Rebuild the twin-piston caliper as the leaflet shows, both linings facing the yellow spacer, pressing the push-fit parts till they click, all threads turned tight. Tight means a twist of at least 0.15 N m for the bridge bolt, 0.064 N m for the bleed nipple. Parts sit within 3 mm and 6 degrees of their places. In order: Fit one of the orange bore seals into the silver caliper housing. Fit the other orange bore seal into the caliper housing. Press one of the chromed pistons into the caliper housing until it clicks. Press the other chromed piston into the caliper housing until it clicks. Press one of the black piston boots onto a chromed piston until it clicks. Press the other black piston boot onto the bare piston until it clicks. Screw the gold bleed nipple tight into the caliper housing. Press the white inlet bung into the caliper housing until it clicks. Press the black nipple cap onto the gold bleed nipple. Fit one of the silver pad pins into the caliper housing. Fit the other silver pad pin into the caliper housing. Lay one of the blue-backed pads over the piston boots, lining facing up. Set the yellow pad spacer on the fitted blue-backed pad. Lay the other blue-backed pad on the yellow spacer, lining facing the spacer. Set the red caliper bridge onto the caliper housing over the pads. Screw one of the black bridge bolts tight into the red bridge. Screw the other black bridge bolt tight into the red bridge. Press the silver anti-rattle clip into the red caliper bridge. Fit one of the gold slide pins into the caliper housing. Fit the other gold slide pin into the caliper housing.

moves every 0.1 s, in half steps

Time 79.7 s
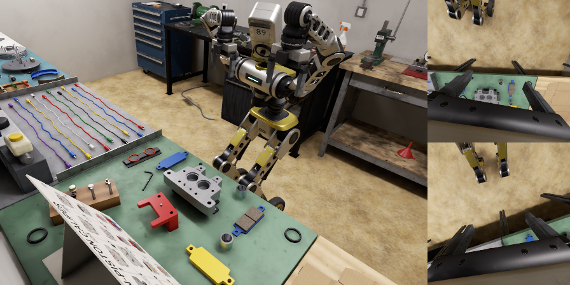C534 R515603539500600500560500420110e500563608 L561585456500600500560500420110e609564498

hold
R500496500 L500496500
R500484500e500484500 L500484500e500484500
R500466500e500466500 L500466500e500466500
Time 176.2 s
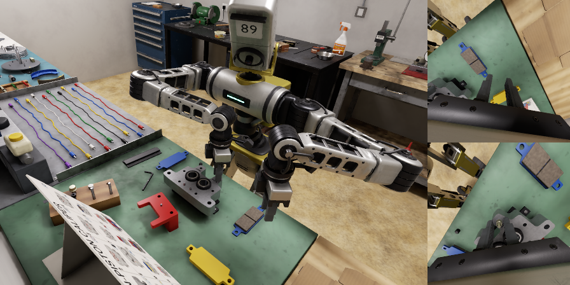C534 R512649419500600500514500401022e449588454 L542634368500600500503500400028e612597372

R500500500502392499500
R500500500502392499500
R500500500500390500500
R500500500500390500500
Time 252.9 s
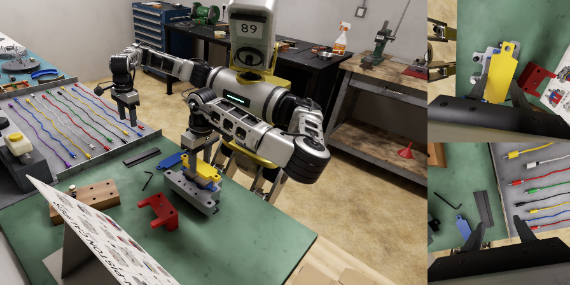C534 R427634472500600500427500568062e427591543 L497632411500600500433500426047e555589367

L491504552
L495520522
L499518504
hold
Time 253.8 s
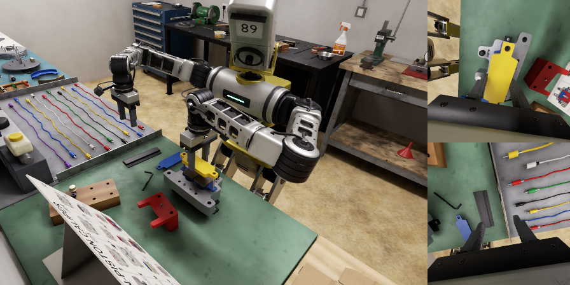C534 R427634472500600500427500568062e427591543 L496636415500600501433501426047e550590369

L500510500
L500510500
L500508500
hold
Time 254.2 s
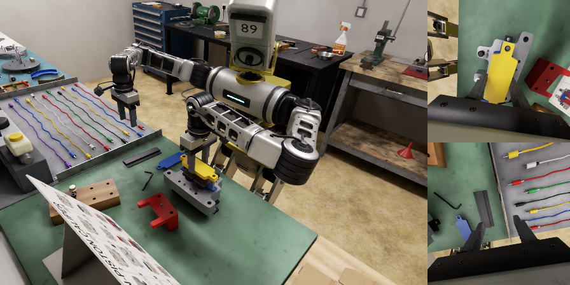C534 R427634472500600500427500568062e427591543 L496638416500600501433500426047e550591368

L500502500
hold
hold
L500520500
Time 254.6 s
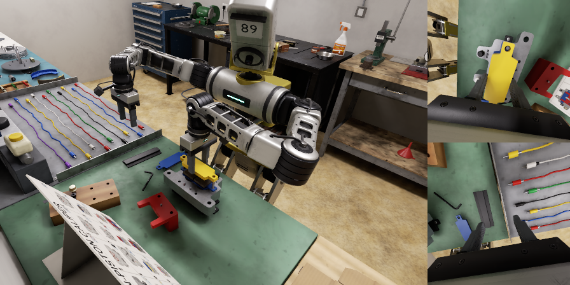C534 R427634472500600500427500568062e427591543 L496638415500600501433501426047e550592368

L500540500
L500536500
L500518500
L500506500
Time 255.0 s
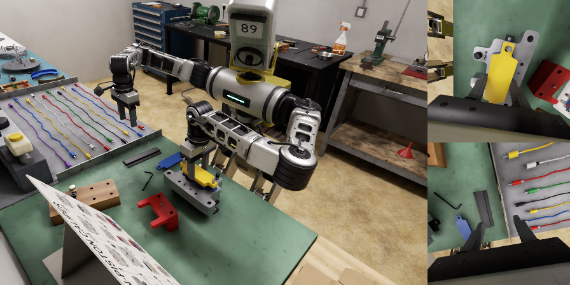C534 R427634472500600500427500568062e427591543 L496645415500600501433501426047e550595368

hold
hold
L500502500500502500510
hold
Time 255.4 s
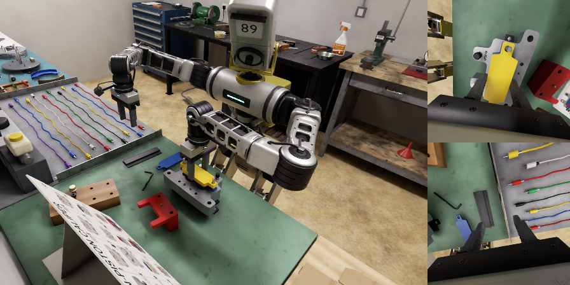C534 R427634472500600500427500568062e427591543 L496645415500600500432500426049e550595368

L500502500500500500500
hold
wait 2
R525510491 L503474497500496500500
R549520483 L508452490500488500500
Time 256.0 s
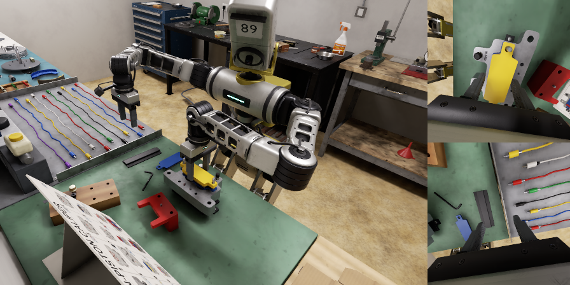C534 R429634472500600500427500568062e426591543 L496643415500600500433500426057e551594368

R572526477 L526450466500470500500
R584530472 L543464443500454500500
R591534470 L559480425500444500500e594486481
R591536470 L566492414500438500540
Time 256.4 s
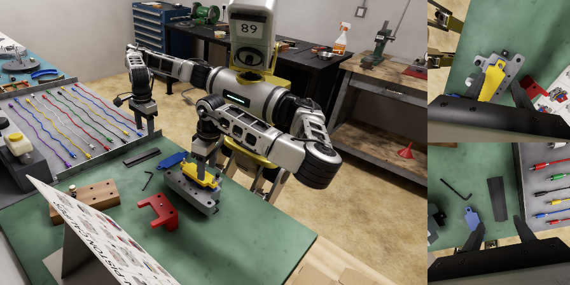C534 R444640467500600501426500568062e423589534 L503635407499600500453500412057e564590365

R589538470 L570496411499434498540
R586542471e487492419 L572498411499434498540
R576550474 L569498409500434500514
R565554479 L569500409500434500500
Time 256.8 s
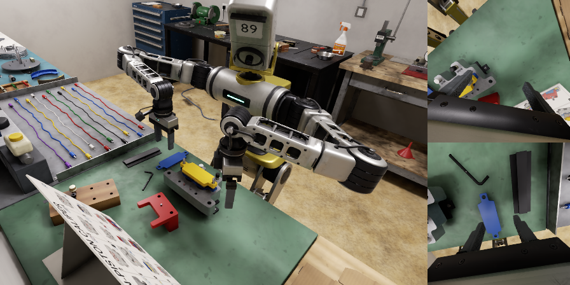C534 R464650460500600501426499568062e421588516 L519634385499600500507500400110e588592365

R542554487 L569500409499436498500
R517548495 L568498414499438498500
R504528499 L559498425499444498500
R500510500 L546498440500456500500
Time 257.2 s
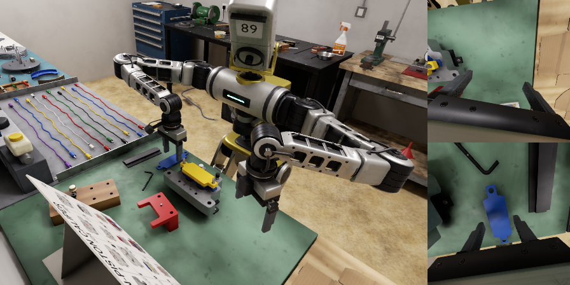C534 R470660458500600501426500568062e420593509 L532634369500600501546501411110e604594369

L526500466498476501500
L510500489498492499500
hold
hold
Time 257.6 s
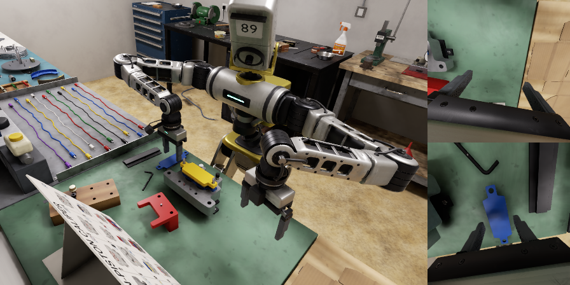C534 R470660458500600500427500568062e420593509 L537634362500600500560500420110e607595370

R500510500
R502522499
R502526499
R500520500
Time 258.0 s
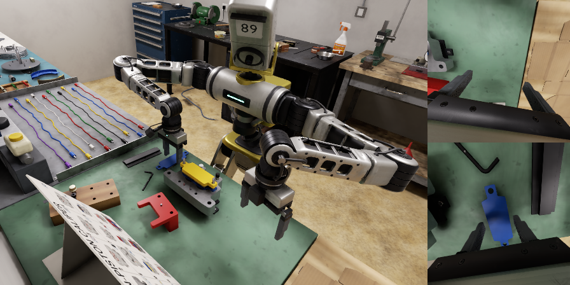C534 R470664458500600501427500568062e420595508 L537634362500600500560500420110e607595370

R500516500
R500514500
R500508500
hold
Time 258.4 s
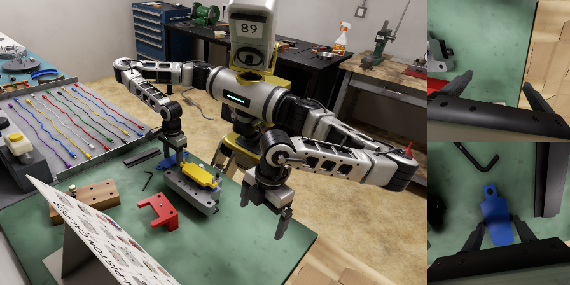C534 R470666458500600501427500568062e420597508 L537634362500600500559500420110e607595370

hold
R500500500498500501477
hold
R500500500500500500500
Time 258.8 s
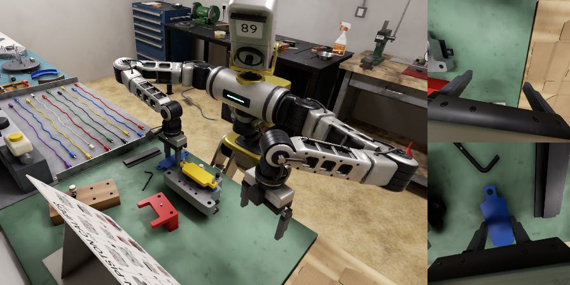C534 R470666458500600500427500568048e420597508 L537634362500600500559500420110e607595370

hold
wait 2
R502468499500490500500
R503436495500480500500e501458504
R507410486500466500500
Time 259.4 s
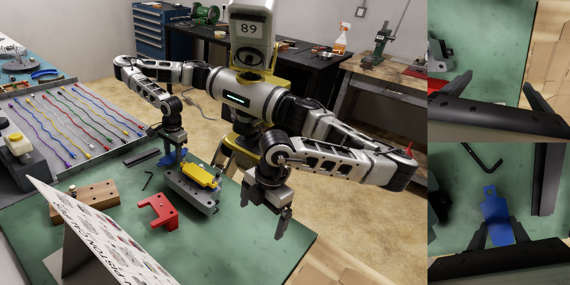C534 R470662458500600500423500564048e420593508 L537634362500600500559500420110e607595370

R514396476500456500500
R524398458500446500500
R535412445500438500500
R542432433500432500500
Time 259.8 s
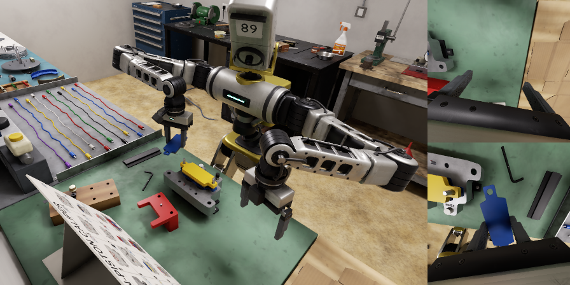C534 R475639450500600500404500528048e423582499 L537634362500600500559500420110e607595370

R545448426500430500500
R546462422500428500500e537482412
R548474421500428500500e542488415
R548482421498430501500e545498418
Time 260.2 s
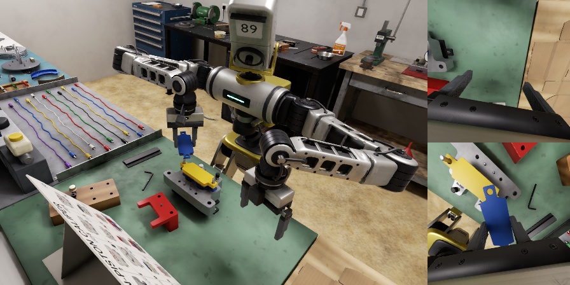C534 R485631433500600501403500475048e431578480 L537634362500600500559499420110e607595370

R548490421498430499500e546504424
R545500426498434499500
R539514436500442500500
R524530458500462500500 L500500500
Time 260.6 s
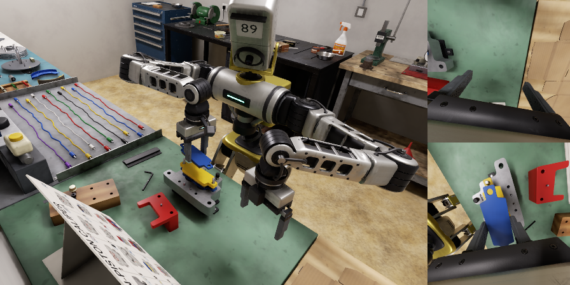C534 R495631418500600500426500433048e440580465 L537634362500600500559500420110e607595370

R509538481498480501500
R499526496
R500508500
hold
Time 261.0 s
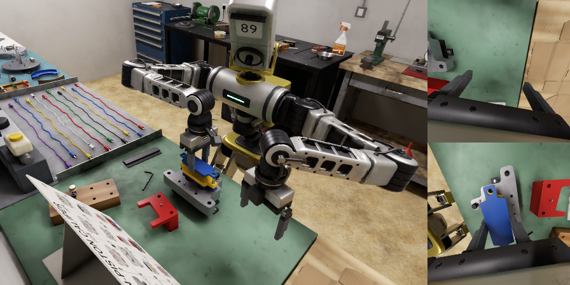C534 R496636415500600500432500427048e442583463 L537634362500600500559500420110e607595370

hold
R499506502
R501512502
R501512502
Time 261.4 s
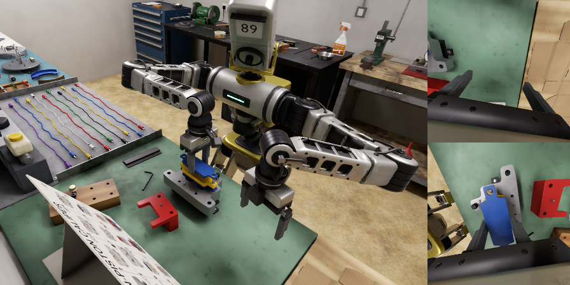C534 R496638415500600500432500427048e441584463 L537634362500600500559500420110e607595370

R500508500500498500500
R500508500
R500506500
R500504500
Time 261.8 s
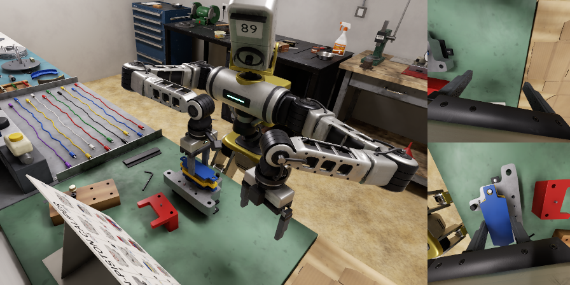C534 R496640415500600500433500426048e441585462 L537634362500600500559500420110e607595370

R500500500
hold
hold
R500500500
R500504500
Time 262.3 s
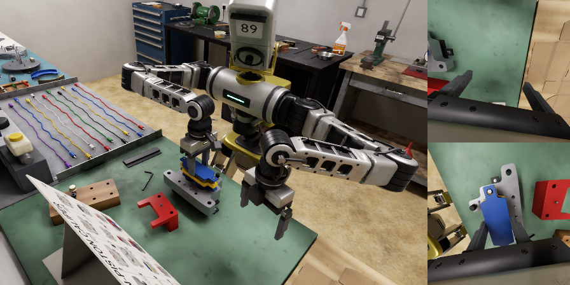C534 R496641415500600500433500426048e441585462 L537634362500600500559500420110e607595370

R500506500
R500504500
hold
hold
R500502500500500500510
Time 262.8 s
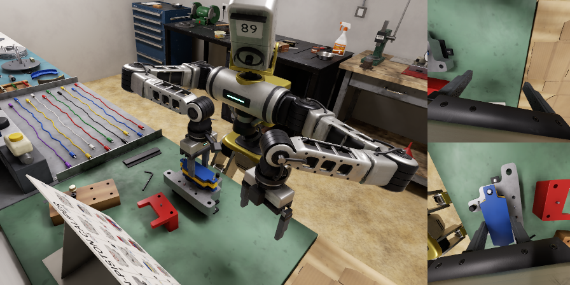C534 R496641415500600500433500426048e441586462 L537634362500600500559500420110e607595370

hold
hold
hold
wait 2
R499474502500498500500 L475504517
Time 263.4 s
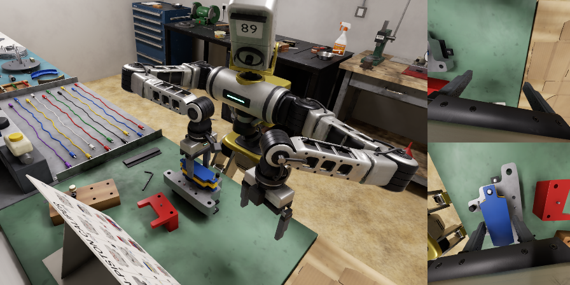C534 R496642415500600500433500426058e441586462 L537634362500600500559500420110e607595370

R491450506500492500500 L449510534e460490484
R467444523500482500500 L428512550
R442454540500470500500 L418514559
R423468553500462500500 L413516562
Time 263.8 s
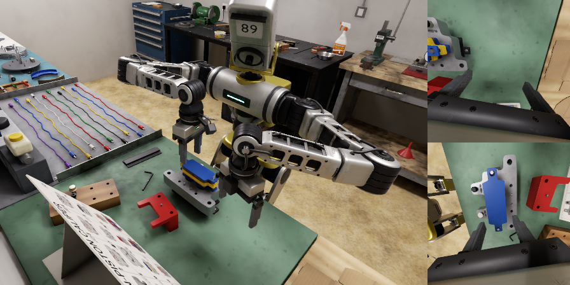C534 R487630421500600499446499416058e436582469 L521637374501600500559499420110e594593366

R412482560502458499500 L413516562
R407494564502456499500 L413516562
R407500564500454500470 L414516560e404496498
R407504564501454502500 L427514552e417492505
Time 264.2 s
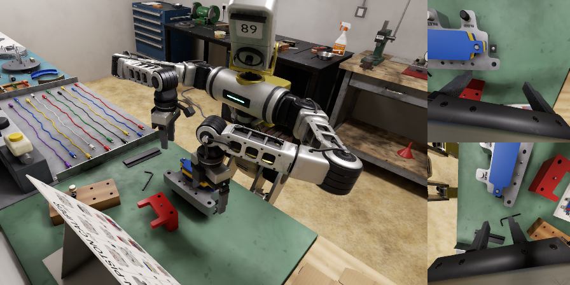C534 R470629433501600500472500404040e425585489 L504640385501600500560499420110e572593364

R407506564501456502500e471520603 L442510540e435500505
R407508564502456499500e479518603 L469504523e464504503
R409510563502454499500 L489502507e492502500
R409512563501454502500 Le502502499
